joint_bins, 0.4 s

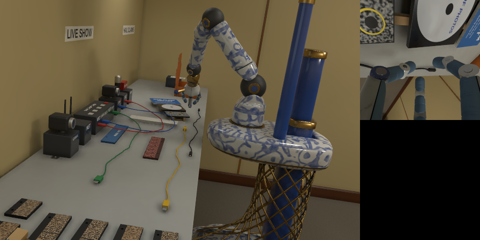R joints 0 35 -46 127 -13 7 66, 339 -367 70, 0 -54 -84, 1 -84 54, 32, tips 0 -17 146, 28 16 147, -19 11 146. Torso joints 527. Base. Camera 252 1565 508, 7 -96 -27, -99 -10 12

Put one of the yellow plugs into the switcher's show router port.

128 128 128 128 128 128 128 57 128 128 128 128 128 128 128 128 128 128 127 206 128
